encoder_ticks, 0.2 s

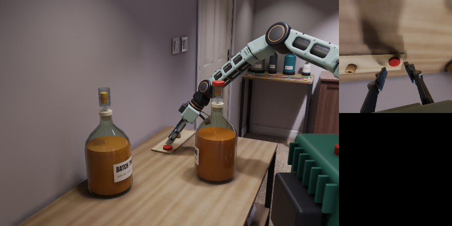R joints 30 69 28 72 -1 17 -49, 761 -77 63, 52 24 -82, -42 91 0, 60. Torso joints 392. Base. Camera 47 1016 579, 53 -80 -29, -83 -55 -1
2390,2832,2369,2870,2035,2244,1492,60,392,0,0,2048

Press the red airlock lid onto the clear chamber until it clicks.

2390,2831,2368,2871,2035,2243,1493,60,392,0,0,2048
